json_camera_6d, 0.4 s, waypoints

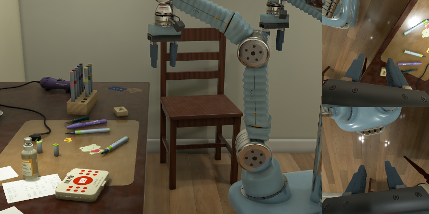R 411 -220 1755, 0 95 31, -96 8 -26, 44. L 8 -139 1504, -3 94 33, -95 8 -31, 51. Camera 555, 0 -95 -31
{"right": {"position": [0.411, -0.220, 1.755], "rotation": [0.269, 0.297, -0.916, -0.963, 0.079, -0.257], "gripper": 0.044}, "left": {"position": [0.008, -0.139, 1.504], "rotation": [0.320, 0.322, -0.891, -0.947, 0.077, -0.312], "gripper": 0.051}}

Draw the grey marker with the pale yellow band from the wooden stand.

{"right": {"position": [0.411, -0.220, 1.755], "rotation": [0.269, 0.298, -0.916, -0.963, 0.078, -0.257], "gripper": 0.034}, "left": {"position": [-0.041, -0.152, 1.556], "rotation": [0.517, 0.437, -0.737, -0.837, 0.075, -0.542], "gripper": 0.020}}
